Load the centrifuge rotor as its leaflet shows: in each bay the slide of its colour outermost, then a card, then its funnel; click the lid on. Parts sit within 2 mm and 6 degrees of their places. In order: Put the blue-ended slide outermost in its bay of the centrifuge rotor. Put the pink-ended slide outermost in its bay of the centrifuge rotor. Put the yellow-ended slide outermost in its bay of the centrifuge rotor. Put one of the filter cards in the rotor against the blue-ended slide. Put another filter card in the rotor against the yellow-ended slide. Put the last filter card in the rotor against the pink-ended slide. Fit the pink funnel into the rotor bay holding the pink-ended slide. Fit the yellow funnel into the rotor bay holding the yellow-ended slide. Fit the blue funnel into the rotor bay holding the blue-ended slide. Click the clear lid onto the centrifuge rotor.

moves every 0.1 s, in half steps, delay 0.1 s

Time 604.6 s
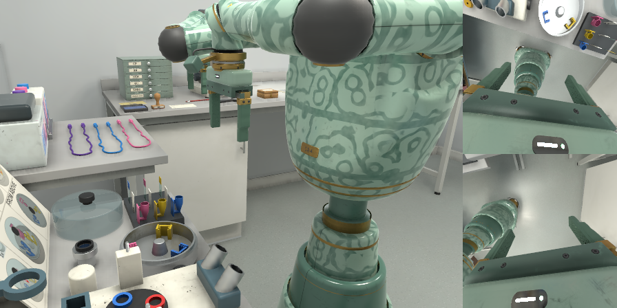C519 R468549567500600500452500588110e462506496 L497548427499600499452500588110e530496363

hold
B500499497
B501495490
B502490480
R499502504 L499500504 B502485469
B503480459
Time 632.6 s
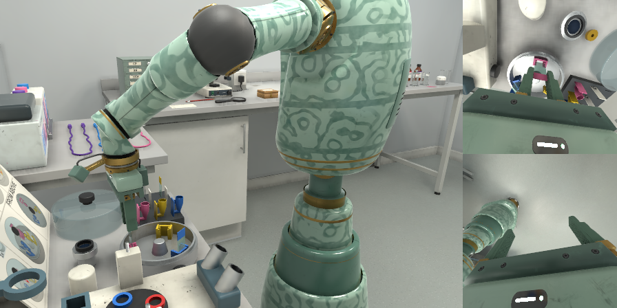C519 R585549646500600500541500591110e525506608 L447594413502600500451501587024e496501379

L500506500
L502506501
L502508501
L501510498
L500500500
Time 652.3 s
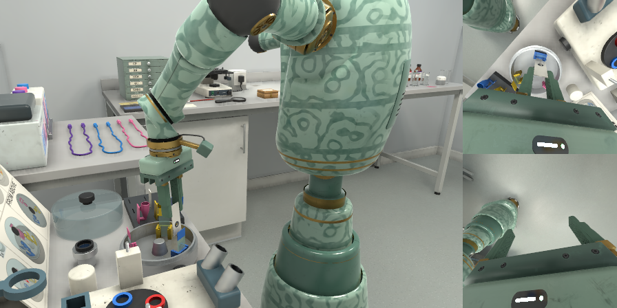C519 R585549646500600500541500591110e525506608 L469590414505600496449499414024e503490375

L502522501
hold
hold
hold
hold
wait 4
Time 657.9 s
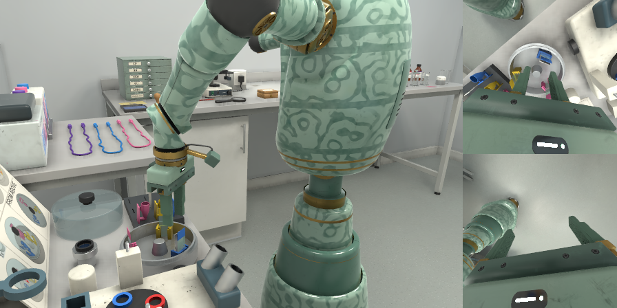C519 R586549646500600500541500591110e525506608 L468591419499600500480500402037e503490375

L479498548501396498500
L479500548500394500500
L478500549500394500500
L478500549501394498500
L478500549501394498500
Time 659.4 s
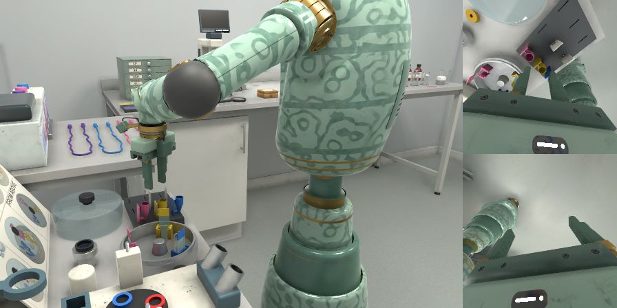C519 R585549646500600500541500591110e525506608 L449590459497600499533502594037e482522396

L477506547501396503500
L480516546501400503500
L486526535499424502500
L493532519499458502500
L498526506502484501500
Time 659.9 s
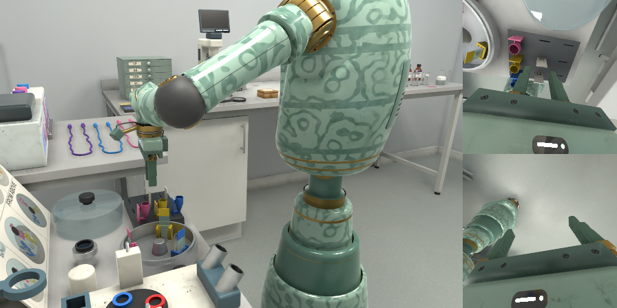C519 R585549646500600500540500591110e525506608 L444596469496600497458501591037e477529407

L502512501502496501500
hold
hold
hold
hold
hold
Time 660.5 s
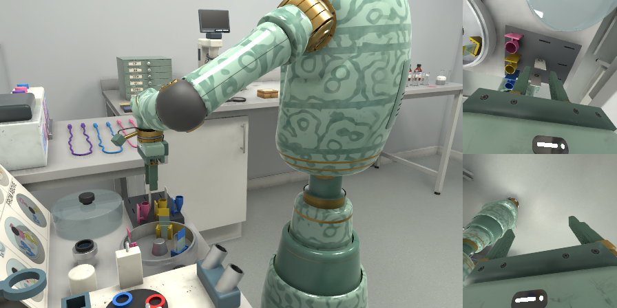C519 R585549646500600500541500591110e525506608 L445598469496600497457500590037e478530407

L500508500
L500518500
L500526500
L501530498
L503528499
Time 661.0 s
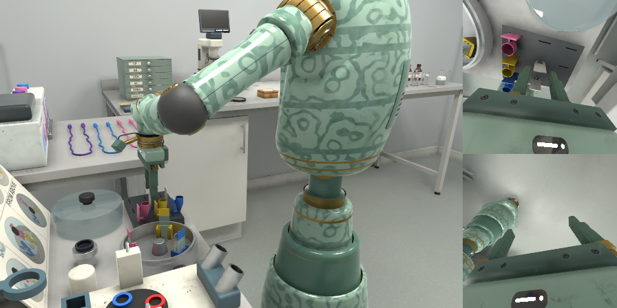C519 R585549646500600500541500591110e525506608 L444603469496600497457501590037e479532408

L502520501502502501484
L500510500
hold
hold
L500498500
L500488500
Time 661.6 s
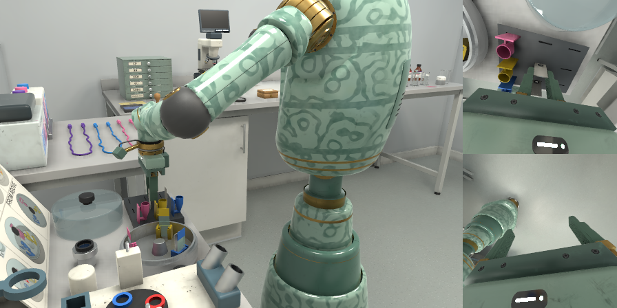C519 R585549646500600500541500591110e525506608 L445606469496600498458500591024e479533408

L500472500
L500452500
L500436500
L501420496498502499500
L504410491498512499500
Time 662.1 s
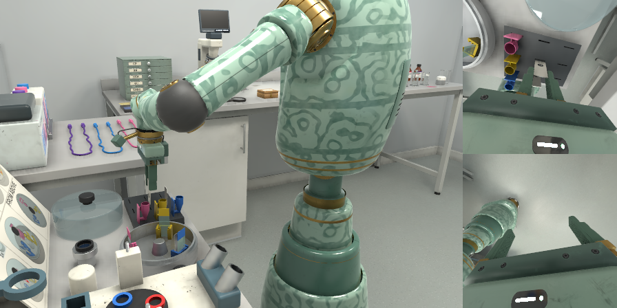C519 R585549646500600500541500591110e525506608 L445594469495600498458500591024e477527405

L511426468500548500500
L520452445500584500500
L525478432500602500500
L526494429499608502500
L526500429499608502500
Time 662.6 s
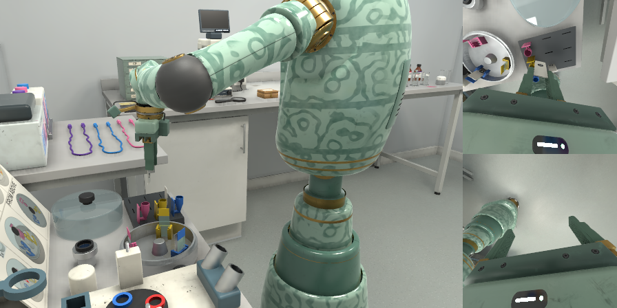C519 R585549646500600500540500591110e525506608 L449580457494600501522501598024e485515390

L528500429499608502500
L528500429502610501500
L526502429502608501500
L524514434502600501500
L522530444502588501500
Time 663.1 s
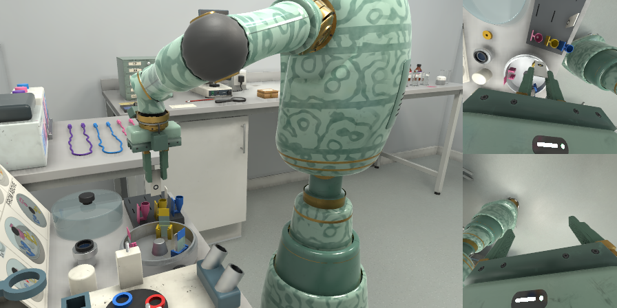C519 R585549646500600500540500591110e525506608 L457580437497600506595501532024e497499378

L515546467499554502500
L505554487499522502500
L501550496
L501538498
L502522501
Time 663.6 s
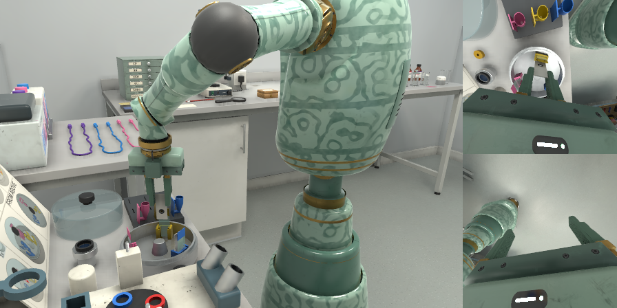C519 R585549646500600500541500591110e525506608 L459593431499600506600501498024e497502379

hold
hold
hold
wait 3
L502500501
L503502503498500499500
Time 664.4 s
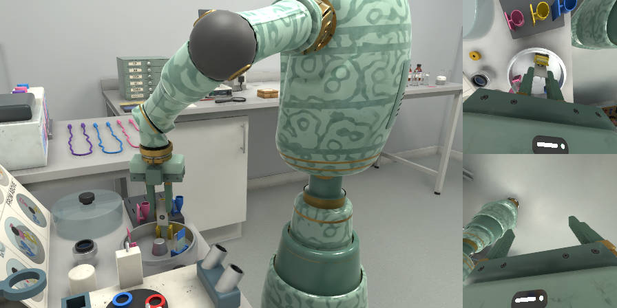C519 R585549646500600500540500591110e525506608 L459595431499600506600501498024e497503379

L502504505
L501506503499500497500
L502506501
L500506500500500500500
L500508500
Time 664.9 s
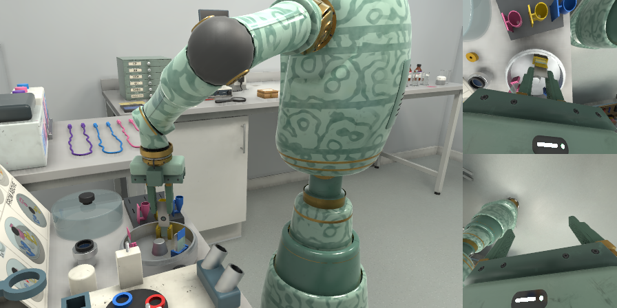C519 R585549646500600500540500591110e525506608 L459597432500600505600500498024e496505379

L502510501496500500500
L501510503494500500500
L499508502493500501500
L501510503494500500500
L501510503496500500500
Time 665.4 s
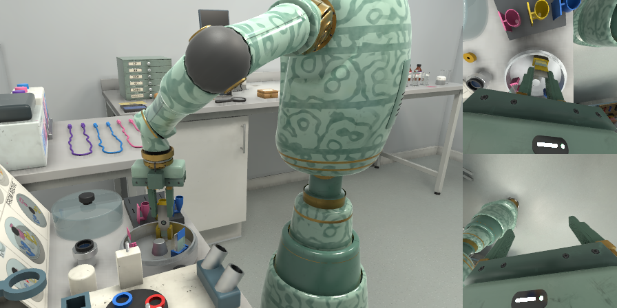C519 R585549646500600500541500591110e525506608 L460599433500600500600500498024e495509381

L500510500
L500510500
L502510501498500499500
L502510501
L500510500
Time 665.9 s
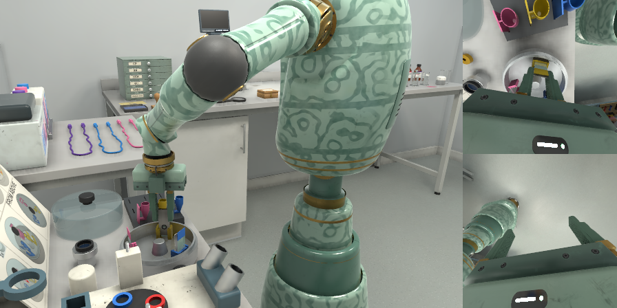C519 R585549646500600500541500591110e525506608 L459602433500600499600500499024e494511382

L500508500
hold
hold
hold
hold
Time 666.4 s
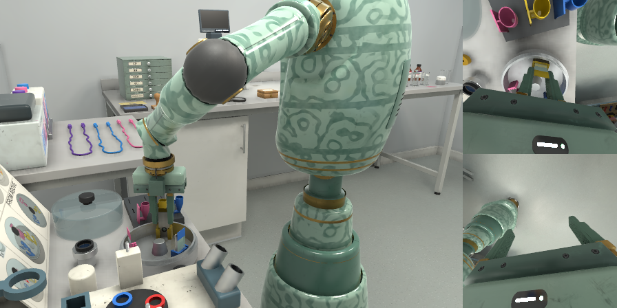C519 R585549646500600500541500591110e525506608 L459603433500600499600500499024e494512382

hold
L500500500500500500513
hold
hold
hold
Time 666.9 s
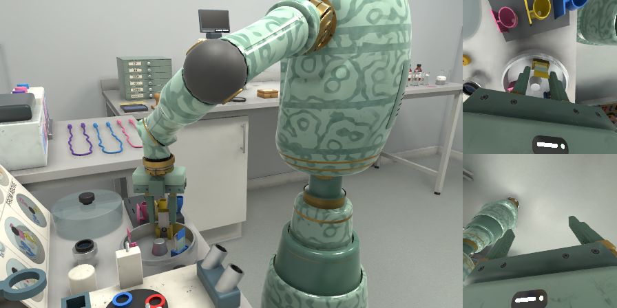C519 R585549646500600500541500591110e525506608 L459604433500600499600500499037e494512382

L503490499
L503474499
L499458502500496500500
L497444507500490500500
L497448525500468500500
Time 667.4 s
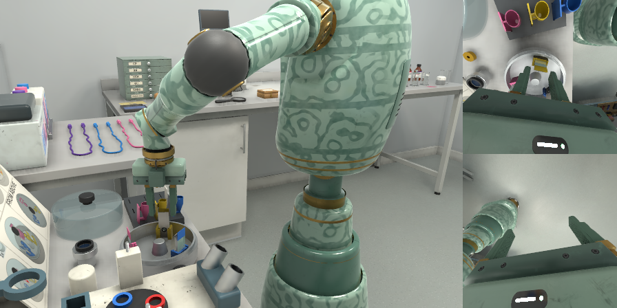C519 R585549646500600500541500591110e525506608 L459595434500600499600500502037e495508381

L496466548500432500500
L493484566502408501500
L492496574502398501500
L492500574501396503500
L492500572501396503500
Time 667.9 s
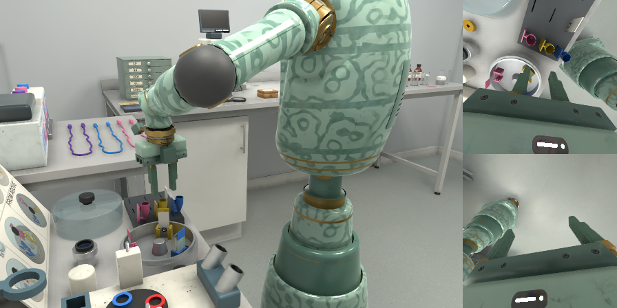C519 R585549646500600500540500591110e525507608 L457591451498600500566501575037e488517388

L493498571501396503500
L492498572501394503500
L493504571499398502500
L493516566499402502500
L494526552499424502500
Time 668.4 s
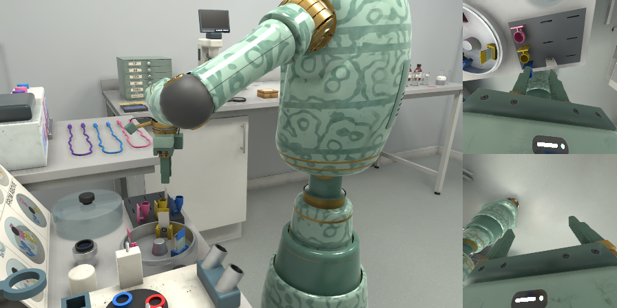C519 R585549646500600500540500591110e525506608 L455592470496600498475501597037e480529404

L500532528499458502500
L501528509501484503500
hold
hold
hold
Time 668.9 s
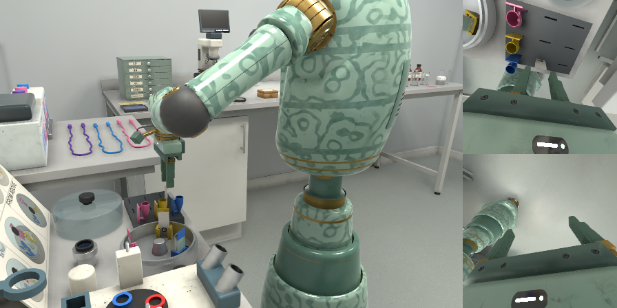C519 R585549646500600500540500591110e525506608 L455597474495600497457501590037e479533408

hold
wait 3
L500508500
L500518500
L502528501
L500532500502500501500
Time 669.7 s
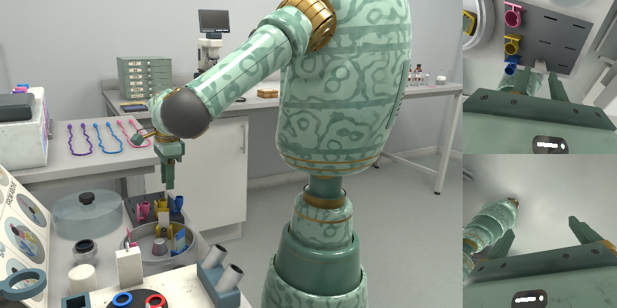C519 R585549646500600500541500591110e525506608 L455600474495600497457501590037e480534408

L500528500
L501520498
L501510498
hold
L502500501
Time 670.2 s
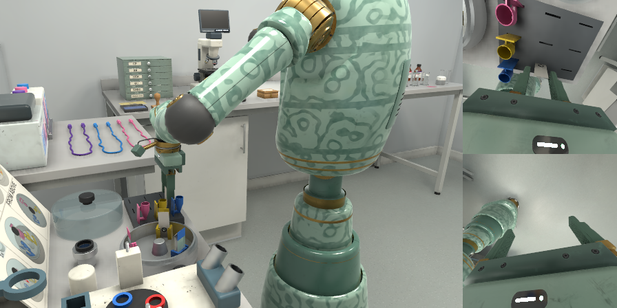C519 R585549646500600500541500591110e525506608 L455606474495600498457500590037e481536409

L502500501500500500484
hold
hold
hold
L500496500501500498500
L498488499502500494500
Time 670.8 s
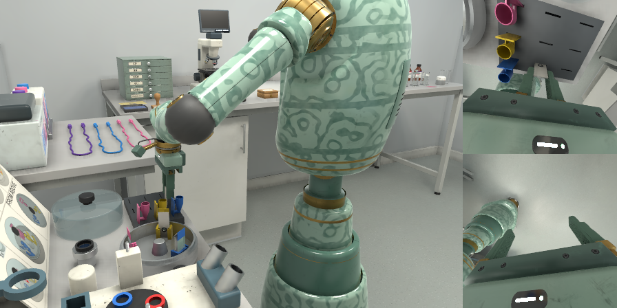C519 R585549646500600500541500591110e525506608 L455606474495600498457500590024e481536409

L496476499504500491500
L496462499504500491500
L495452496505500493500
L488436493
L479422487501500498500
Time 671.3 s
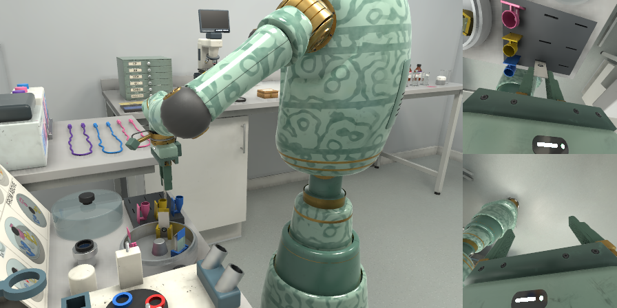C519 R585549646500600500540500591110e525506608 L453597473502600502457499590024e479530406

L472422474
L471434454498498499500
L482460428497498503500
L494482407498498506500
L503494396498496506500
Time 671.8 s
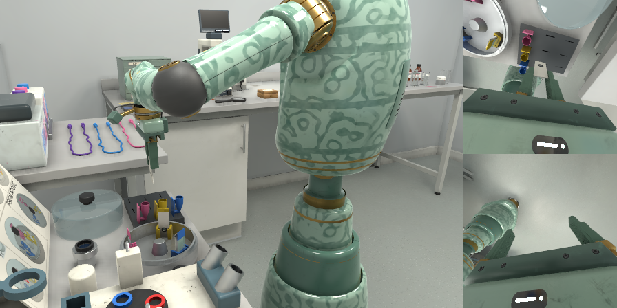C519 R585549646500600500540500591110e525506608 L448580460500600500457500590024e482518394

L506500395496496505500
L505502396496496505500
L505500396498496506500
L506500395498496506500
L507502397498496506500
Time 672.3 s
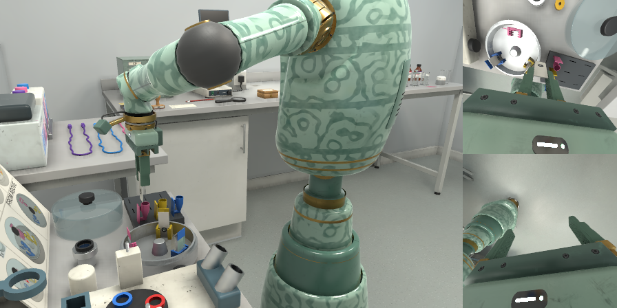C519 R585549646500600500541500591110e525506608 L449580431495600498453500588024e496500379

L504518415498496506500
L502536436
L503546467497498501500
L503550488
L503546499
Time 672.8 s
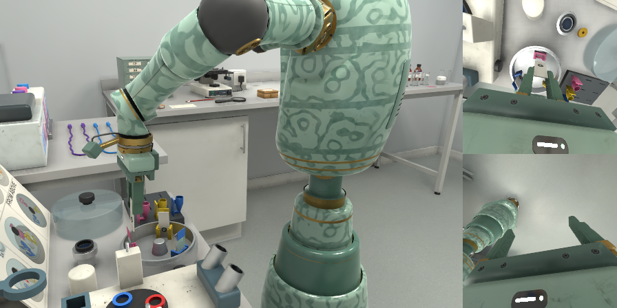C519 R585549646500600500541500591110e525506608 L450588414493600496451500587024e499496377

L501534503
L500518500
hold
hold
hold
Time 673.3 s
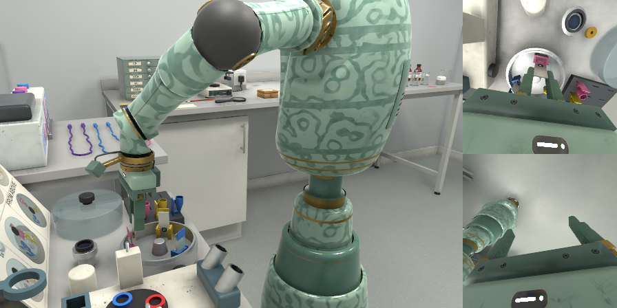C519 R585549646500600500541500591110e525506608 L450595414493600496451500587024e498499378

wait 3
L500502500
L496506499
L496508499
L498506499
L500506500
L500506500
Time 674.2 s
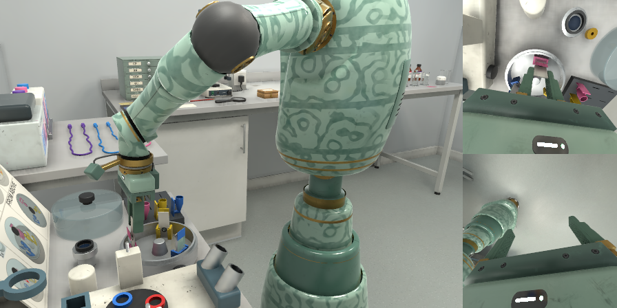C519 R585549646500600500540500591110e525506608 L449596414493600496451500587024e498501378

L500508500501500498500
L500508500501500496500
L498508499502500494500
L498510499504500495500
L498510499504500495500
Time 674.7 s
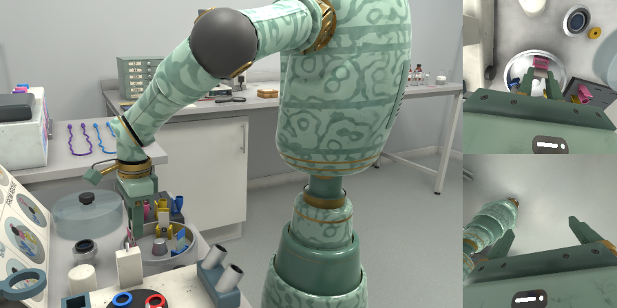C519 R585549646500600500540500591110e525506608 L449599414496600497451500587024e497503379

L500510500
L499510497
L501510498
L500510500501500498500
L500510500
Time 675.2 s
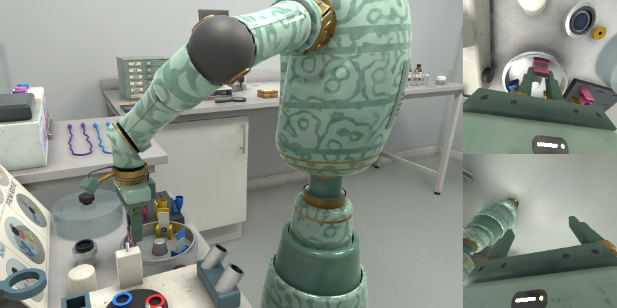C519 R585549646500600500541500591110e525506608 L448602414498600499451500587024e496505380

L500510500
L500506500
L500504500
hold
hold
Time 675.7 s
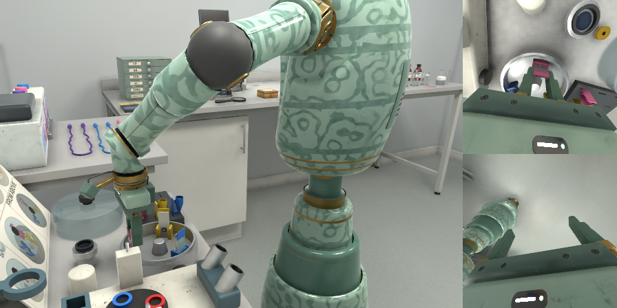C519 R585549646500600500541500591110e525506608 L448604414499600499451500587024e496507380

hold
hold
L500500500500500500513
hold
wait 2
L502492501
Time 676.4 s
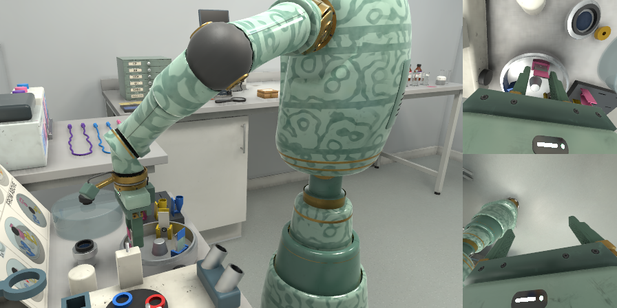C519 R585549646500600500540500591110e525506608 L448604414499600499451500587037e496507380

L500478500
L500460500
L501446503
L496448520500502500500
L491462550500504500500
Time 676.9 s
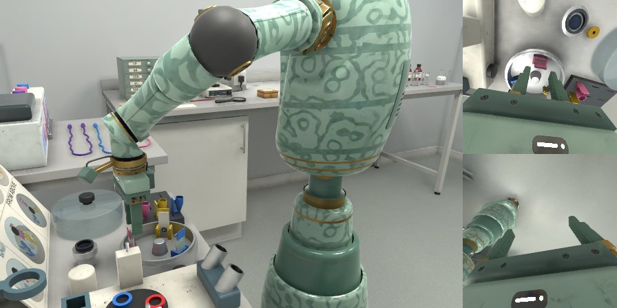C519 R585549646500600500541500591110e525506608 L448593416498600499452500587037e497501378

L485478576499504502500
L481492591497504503500
L481498596497506503500e458556541
L481498596499506504500e455550547
L485508587499504502500
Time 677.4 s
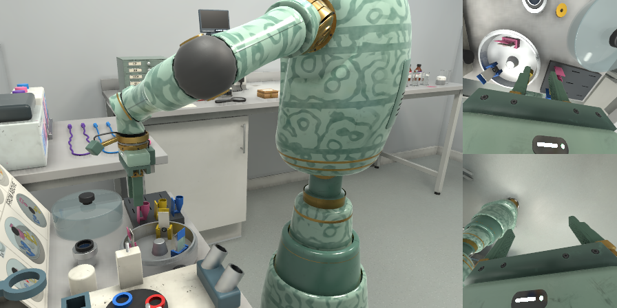C519 R585549646500600500540500591110e525506608 L443590439496600497455501590037e488514387

L490528569499504502500
L492540546
L498540521
L500528504
L501514498
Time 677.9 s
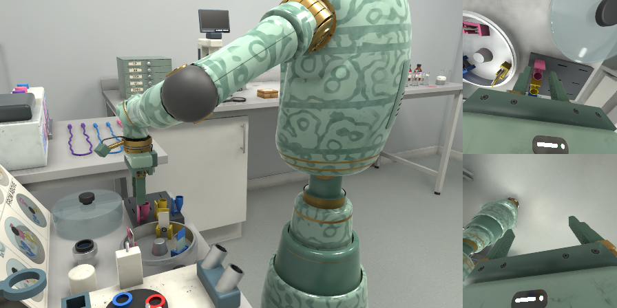C519 R585549646500600500540500591110e525506608 L441599450495600497457501590037e483523396

L501502498
hold
hold
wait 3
L502506501499502502500
L504514500
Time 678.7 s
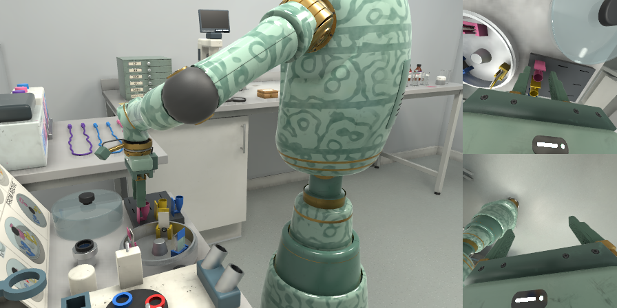C519 R585549646500600500541500591110e525506608 L441600450495600497457500590037e483524396

L504524500499500502500
L503528499
L502524501
L500518500
hold
